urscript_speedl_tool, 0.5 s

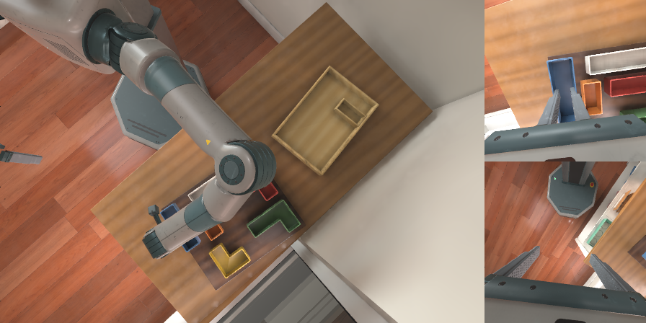R -645 833 104, 0 100 0, 92 0 -40, 128. L -205 1025 -143, 0 100 -1, 82 0 58, 27. Base. Camera 1128, 1 100 9, 100 -1 0

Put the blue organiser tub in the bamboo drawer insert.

speedl(in_tool([0.000, 0.000, 0.000, 0.00, 0.00, 0.00]), a=5) # right
rq_move(0) # right
speedl(in_tool([0.003, 0.102, -0.029, 0.00, 0.00, -0.42]), a=5) # left
rq_move(195) # left
set_base([0.000, 0.000, 0.000])
